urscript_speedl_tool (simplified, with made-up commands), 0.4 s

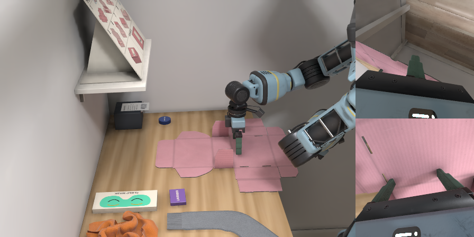R 182 921 1647, 0 100 0, -1 0 -100, 110. L 399 942 1552, -48 84 27, -3 29 -96, 0. Base. Camera 1716, -2 44 90, 100 5 0

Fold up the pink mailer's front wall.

right: speedl(in_tool([0.000, 0.000, 0.000, 0.00, 0.00, 0.00]), a=5)
right: rq_move(0)
left: speedl(in_tool([-0.004, -0.001, 0.002, 0.00, 0.00, 0.00]), a=5)
left: rq_move(255)
set_base([0.000, 0.000, 0.000])
